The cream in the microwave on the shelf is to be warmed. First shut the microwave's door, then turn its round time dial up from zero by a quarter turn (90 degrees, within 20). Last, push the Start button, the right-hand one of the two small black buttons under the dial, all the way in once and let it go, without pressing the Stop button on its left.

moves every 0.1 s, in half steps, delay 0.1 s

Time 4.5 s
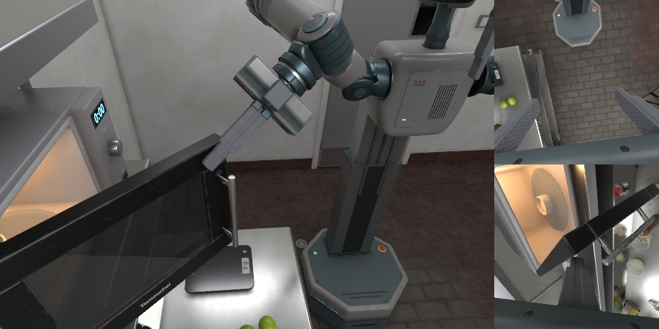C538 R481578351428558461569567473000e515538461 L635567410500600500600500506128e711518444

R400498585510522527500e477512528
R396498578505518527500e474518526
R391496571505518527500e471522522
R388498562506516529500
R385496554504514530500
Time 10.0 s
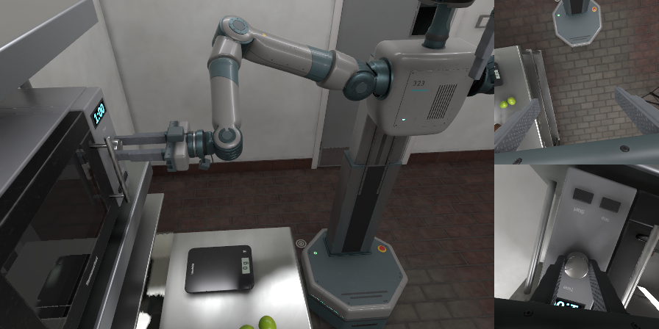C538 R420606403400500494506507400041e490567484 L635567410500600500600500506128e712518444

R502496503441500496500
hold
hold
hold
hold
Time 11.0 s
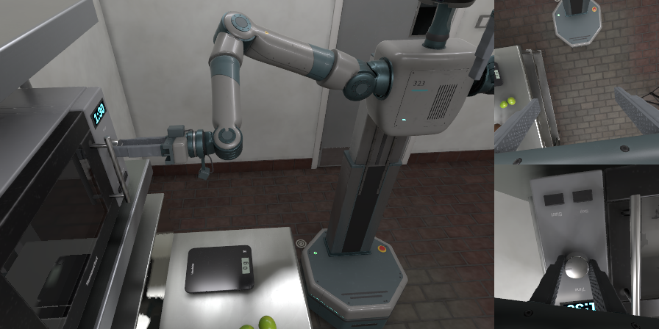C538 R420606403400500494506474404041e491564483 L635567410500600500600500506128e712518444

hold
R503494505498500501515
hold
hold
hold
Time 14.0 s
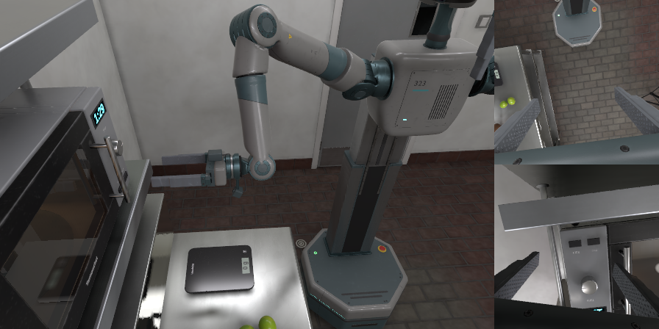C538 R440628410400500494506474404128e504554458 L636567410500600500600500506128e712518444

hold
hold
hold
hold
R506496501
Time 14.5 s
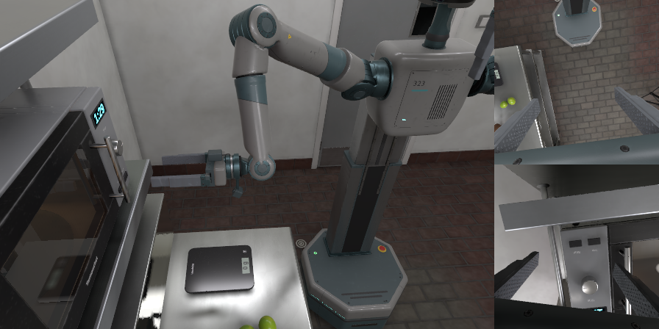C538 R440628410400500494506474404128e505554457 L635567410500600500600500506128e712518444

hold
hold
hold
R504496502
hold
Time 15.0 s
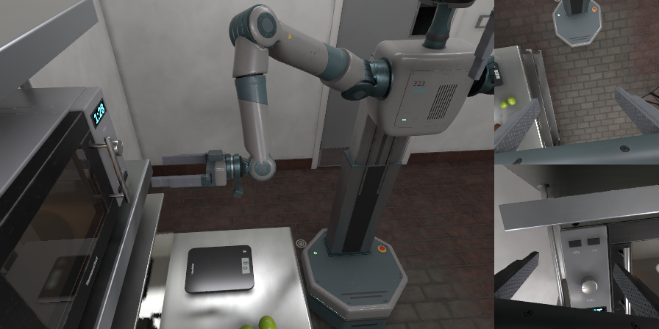C538 R440628410400500494506474404128e505554457 L635567410500600500600500506128e712518444

hold
hold
hold
hold
hold
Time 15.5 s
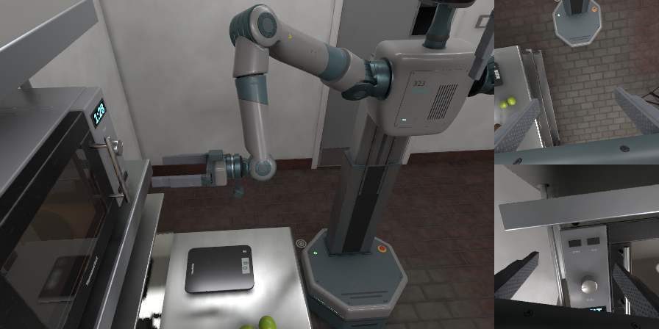C538 R440628410400500494506474404128e505554457 L635567410500600500600500506128e712518444

hold
hold
hold
hold
hold
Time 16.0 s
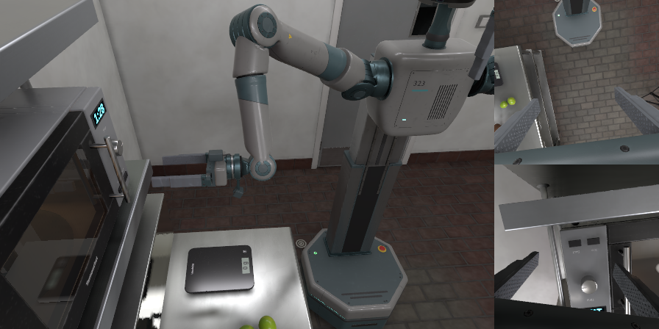C538 R440628410400500494506474404128e505554457 L635567410500600500600500506128e712518444

hold
hold
hold
hold
hold
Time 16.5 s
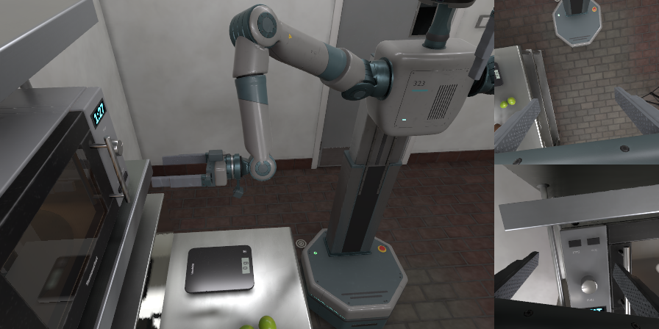C538 R440628410400500494506474404128e505554457 L635567410500600500600500506128e712518444

hold
hold
hold
hold
hold
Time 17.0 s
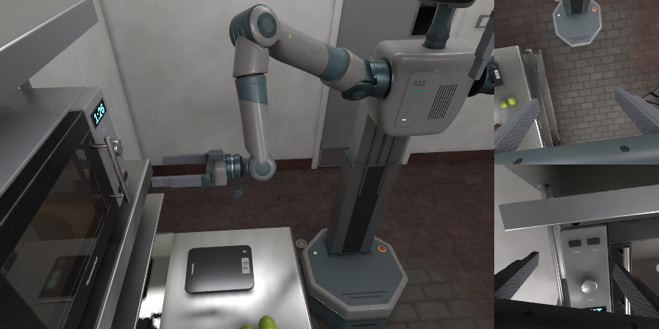C538 R440628410400500494506474404128e505554457 L635567410500600500600500506128e712518444

hold
hold
hold
hold
hold
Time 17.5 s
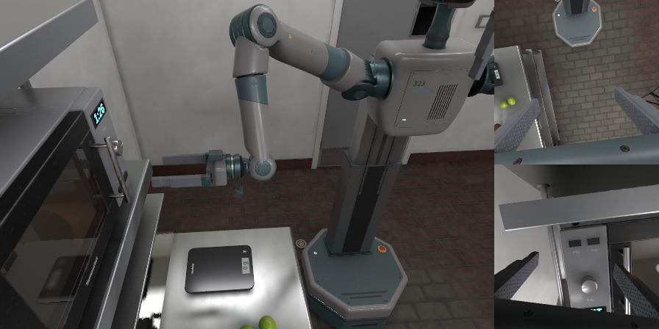C538 R440628410400500494506474404128e505554457 L635567410500600500600500506128e712518444

hold
hold
hold
hold
hold
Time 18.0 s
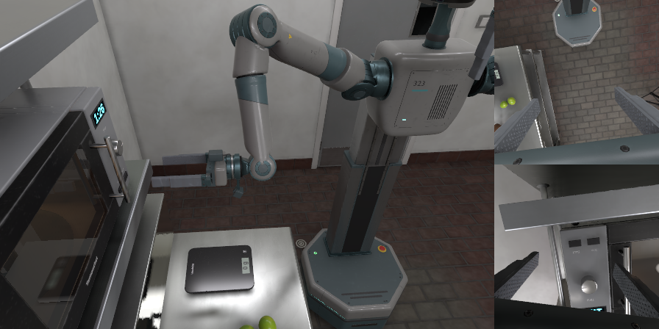C538 R440628410400500494506474404128e505554457 L635567410500600500600500506128e712518444

done
